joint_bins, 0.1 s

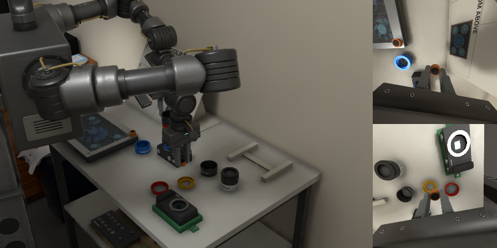R joints 98 24 -116 123 -67 -6 -97, 415 -174 117, -1 0 -100, -97 -23 1, 24. L joints 96 19 -112 105 -69 0 86, 485 141 115, 0 0 -100, 100 1 0, 24. Torso joints 776. Base. Camera -28 -1268 929, 34 80 -50, 92 -40 -3

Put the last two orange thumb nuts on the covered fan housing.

128 127 128 129 128 128 130 0 128 129 128 130 128 127 129 0 128 125 128 131
